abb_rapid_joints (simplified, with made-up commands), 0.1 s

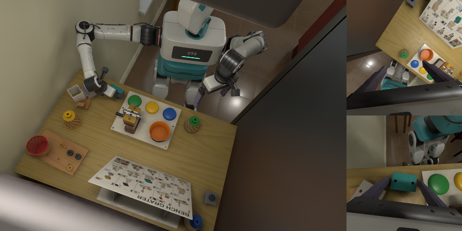R joints 130 82 -131 104 -64 105 51, 284 -402 30, -41 22 -88, 48 88 0, 106. L joints 143 0 -120 43 -35 112 -110, 461 60 359, 0 0 -100, 50 -87 0, 128. Torso joints 329. Base. Camera 923 -182 1171, -41 10 -91, -5 99 13
T_ROB_R: MoveAbsJ [129.5,82.0,-131.3,104.4,-64.0,105.0,51.1], v10, fine, tool0;
T_ROB_R: g_MoveTo 106.1;
T_ROB_L: MoveAbsJ [142.9,0.2,-119.7,43.0,-34.5,112.4,-110.2], v10, fine, tool0;
T_ROB_L: g_MoveTo 128.0;
Set_torso [329.5];
Set_base [0.0,0.0,0.0];

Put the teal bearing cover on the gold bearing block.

T_ROB_R: MoveAbsJ [121.3,82.8,-123.9,104.5,-65.6,104.6,51.0], v400, fine, tool0;
T_ROB_L: MoveAbsJ [142.9,0.3,-119.7,43.2,-34.5,112.3,-110.1], v10, fine, tool0;
Set_base [0.1,0.0,0.0];
